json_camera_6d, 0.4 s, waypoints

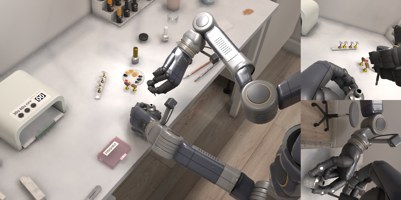R 11 -44 1285, -77 39 51, -6 75 -66, 13, tips 15 32 124, 24 59 125, 6 61 125, -10 42 56, -22 42 51. L 0 34 1339, 27 -17 95, 93 30 -21, 25, tips 16 -26 124, 24 -65 125, 7 -66 125, -10 -43 56, -22 -42 51. Camera 1052, 4 -66 -75
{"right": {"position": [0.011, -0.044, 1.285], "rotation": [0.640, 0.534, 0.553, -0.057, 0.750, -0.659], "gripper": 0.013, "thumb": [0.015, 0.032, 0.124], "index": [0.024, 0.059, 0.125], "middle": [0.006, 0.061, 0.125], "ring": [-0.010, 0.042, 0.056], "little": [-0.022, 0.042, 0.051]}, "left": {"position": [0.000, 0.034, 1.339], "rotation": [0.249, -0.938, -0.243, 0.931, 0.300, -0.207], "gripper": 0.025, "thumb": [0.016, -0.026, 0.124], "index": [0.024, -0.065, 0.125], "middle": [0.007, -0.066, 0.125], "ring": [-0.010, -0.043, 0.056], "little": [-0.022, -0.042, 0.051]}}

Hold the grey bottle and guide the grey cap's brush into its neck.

{"right": {"position": [0.011, -0.038, 1.281], "rotation": [0.464, 0.460, 0.757, 0.272, 0.739, -0.616], "gripper": 0.000, "thumb": [0.017, 0.051, 0.118], "index": [0.022, 0.049, 0.122], "middle": [0.006, 0.053, 0.122], "ring": [-0.011, 0.043, 0.056], "little": [-0.021, 0.041, 0.052]}, "left": {"position": [0.000, 0.035, 1.339], "rotation": [0.248, -0.938, -0.242, 0.931, 0.300, -0.208], "gripper": 0.010, "thumb": [0.016, -0.044, 0.119], "index": [0.023, -0.057, 0.123], "middle": [0.006, -0.057, 0.122], "ring": [-0.011, -0.043, 0.056], "little": [-0.021, -0.041, 0.051]}}
